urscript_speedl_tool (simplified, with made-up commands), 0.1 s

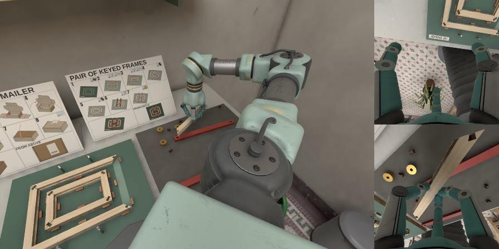R 28 512 565, 0 100 0, 81 0 -59, 12, tips 0 -23 145, 5 8 142, -5 8 141. L -418 341 12, 0 100 0, 42 0 91, 142, tips 0 82 147, 71 -41 147, -71 -41 147. Base. Head -65 44. Camera 620, 0 70 71, 100 0 0

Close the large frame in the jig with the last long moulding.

right: speedl(in_tool([-0.223, -0.077, -0.002, 0.02, 0.05, -0.67]), a=5)
right: rq_move(229)
right: set_thumb([0.000, 0.000, 0.000])
right: set_index([0.000, 0.000, 0.000])
right: set_middle([0.000, 0.000, 0.000])
left: speedl(in_tool([0.000, 0.000, 0.000, 0.00, 0.00, 0.00]), a=5)
left: rq_move(0)
left: set_thumb([0.000, 0.000, 0.000])
left: set_index([0.000, 0.000, 0.000])
left: set_middle([0.000, 0.000, 0.000])
set_base([0.000, 0.000, 0.00])
set_head([0.00, 0.00])
